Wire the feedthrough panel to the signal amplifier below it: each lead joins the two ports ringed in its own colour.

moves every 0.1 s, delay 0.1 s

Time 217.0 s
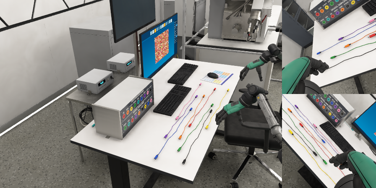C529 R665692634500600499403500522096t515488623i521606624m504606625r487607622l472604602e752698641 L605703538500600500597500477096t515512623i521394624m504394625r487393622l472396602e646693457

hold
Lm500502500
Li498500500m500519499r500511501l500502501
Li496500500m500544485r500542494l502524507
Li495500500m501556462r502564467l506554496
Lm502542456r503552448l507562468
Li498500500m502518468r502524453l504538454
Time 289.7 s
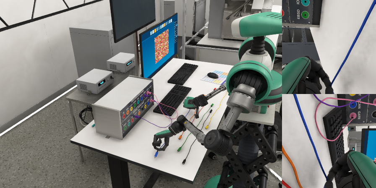C529 R572750646528573562409500541000t517539607i519552609m506543569r490540561l479539555e650698655 L509749539467573440587500452000t518461607i519448608m507456568r490460561l479460555e573689478

Rm500500497l500500498 Lm500500497r500499497l500499498
Rm500500497r500501498l500501498 Ll500499498
Rm500500497r500501498 Lm500499498r500499498
R496494501501497501500l500501499 L498495504502502499500l500499499
R490487502503494502500m500501498r499501499l500501499 L494488510503505499500r500499499
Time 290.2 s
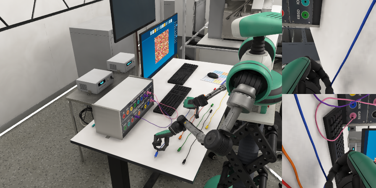C529 R572750646528573562409500541000t517539607i519552609m506544564r490541557l479540552e650699655 L509749539467573440587500451000t518461607i519448608m507456563r490459557l478459551e573689478

R484482502505489503500e495491511 L492482517506510499500r500498499
R481480501506485504500m500501499r499501499l500501499 L492481522508514498500
R480481500506483504500r500501499l500501499 L493483524508517497500
R480484497506482504500r500502499 L495486525508518497500
R480487495506481503500 L496488526508518498500
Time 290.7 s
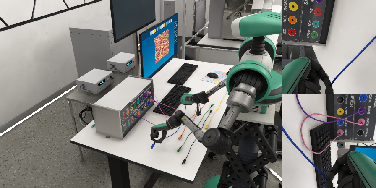C529 R563741647507568573402491518000t517539607i519552609m506545563r490542556l478541551e649694660 L505741550458580458574503433000t518460607i519448608m507455563r490457556l478458551e571685475

R480490493505481502500 L497490525507518498500
R480494491505481501500 L499493526506518498500
R480498489505481500500 L499494526505518499500
R481501489506482499500 L500496525505519500500
R481503491506482498500 L500497525504519500500
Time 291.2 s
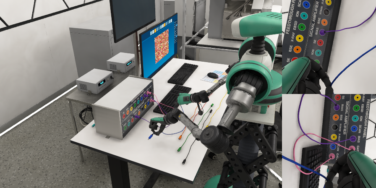C529 R551737643480560577402489483000t517539607i519552609m506545563r490543556l478542551e648691664 L504737565450585481549510413000t518460607i519448608m507455563r490457556l478458551e568681474

R481503493506482498500e492491508 L502499525504519501500
R480504496507482497500 L502498526504519502500
R480504499507482496500 L502500525503519503500
R480503501507483495500 L502500526503519504500
R481503503508483495500 L502501526503518505500
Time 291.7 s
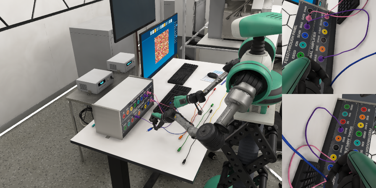C529 R540739640458552575412499452000t517539607i519552609m506545563r490543556l478542551e644687667 L505736579445583504516516403000t518460607i519448608m507455563r490457556l478458551e564679476

R481502504509483495500 L502501526504518505500
R481502505510484495500 L501501526504518506500
R481502506510484495500 L500501527504517507500
R482503506510485495500 L499502527505516508500
R482503507510485495500 L497503528506516509500
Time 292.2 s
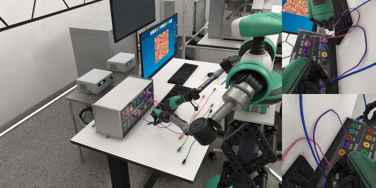C529 R529740642442544568431517430000t517539607i519552609m506545563r490543556l478542551e639681670 L506736594441576528483522404000t518460607i519448608m507455563r490457556l478458551e557676482

R481503507511485495500 L495504529506516510500
R481502509512485495500e481482503 L492504529507515510500
R480502509512486496500e479482501 L488505528507513509500
R479502510511488496500 L484506526507511508500
R480503509507492497500 L484506521505508505500
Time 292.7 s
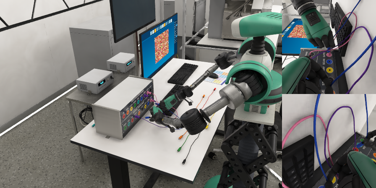C529 R518741646428535560453538420000t517539607i519552609m506545563r490543556l478542551e630673672 L501738610439560552455528415000t518460607i519448608m507455563r490457556l478458551e549672497

R482501508503496499500 L486505514
R489501505 L490502507
hold
hold
R501499500
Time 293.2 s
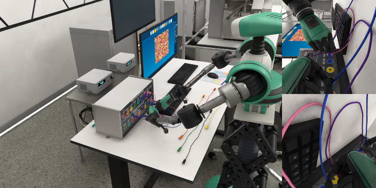C529 R512742649425534557458542420000t517539607i519552609m506545563r490543556l478542551e624671670 L496740615441557557450529419000t518460607i519448608m507455563r490457556l478458551e547673508

hold
hold
hold
R497500500
R494501500
R493501499
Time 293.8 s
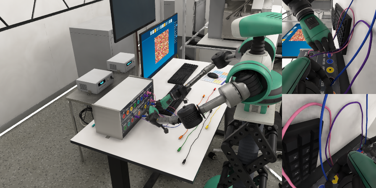C529 R512742649425534557458542420000t517539607i519552609m506545563r490543556l478542551e624671670 L496740615441557557450529419000t518460607i519448608m507455563r490457556l478458551e547673508

R494501499 L500500500
R495501503
R497500505
R498500506
R499500505
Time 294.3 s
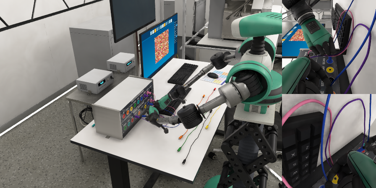C529 R509743650425534557458542420000t517539607i519552609m506545563r490543556l478542551e622671668 L496740615440557557450529419000t518460607i519448608m507455563r490457556l478458551e547673508

R499499505
R499499505
R499499504
hold
hold
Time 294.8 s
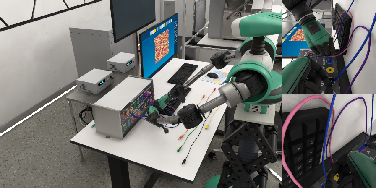C529 R509743652425534557458542420000t517539607i519552609m506545563r490543556l478542551e622671668 L496740615440557557450529419000t518460607i519448608m507455563r490457556l478458551e547673508

hold
R498500500t503516490i504485489m500500501r500499501l501500501
R496500498t505525481i506477480m500500502
R495500497t506529476i507474474m500500501r500500501
R495500497r500501500
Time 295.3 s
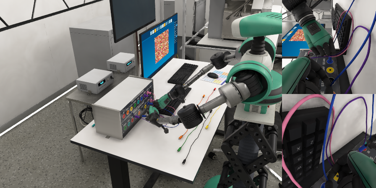C529 R508743652425534557458542420000t517540606i519551608m506545564r490542557l479542551e621671668 L496740615440557557450529419000t518460607i519448608m507455563r490457556l478458551e547673508

R495500499m500500499r500501499
R494500502i507474475l500500499
R493499505
R492499506
R491499506
